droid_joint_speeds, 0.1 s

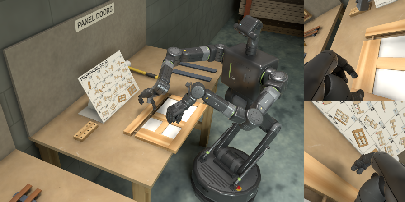R joints 98 18 -103 63 65 -109 103, 587 -235 62, -22 -16 -96, 38 -92 6, 76, tips 20 -5 124, 24 86 125, 7 87 125, -10 40 66, -21 39 60. L joints 78 18 -53 80 52 -83 24, 611 49 129, 0 0 -100, -91 42 0, 14, tips 15 -26 124, 15 -68 125, 6 -43 74, -10 -40 66, -22 -39 60. Torso joints 268. Base. Camera 1410 984 1100, -47 -67 -57, -82 57 1

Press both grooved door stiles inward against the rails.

[0.00, 0.00, 0.00, 0.01, 0.00, -0.01, 0.01, 0.33, 0.000, 0.000, 0.000, 0.000, 0.000, 0.000, 0.000, 0.000, 0.000, 0.000, 0.000, 0.000, 0.000, 0.000, 0.000, 0.00, 0.01, 0.00, 0.01, 0.00, 0.00, 0.00, 0.85, 0.000, 0.000, 0.000, 0.000, 0.000, 0.000, 0.000, 0.000, 0.000, 0.000, 0.000, 0.000, 0.000, 0.000, 0.000, 0.000, 0.000, 0.000, 0.00]
